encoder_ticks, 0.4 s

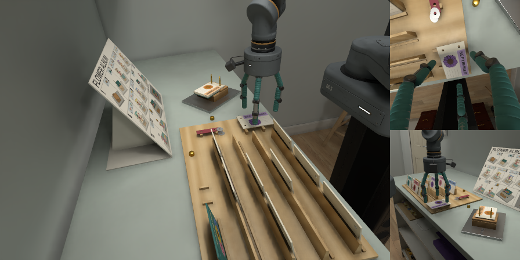R joints -69 118 28 118 -10 39 92, 331 -98 53, 0 0 -100, 48 -88 0, 100. Torso joints 748. Camera 606 514 461, -9 -81 -58, -98 17 -9
1257,3393,2369,3387,1935,2497,3095,100,748

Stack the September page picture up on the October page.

1252,3391,2398,3393,1938,2453,3121,95,748
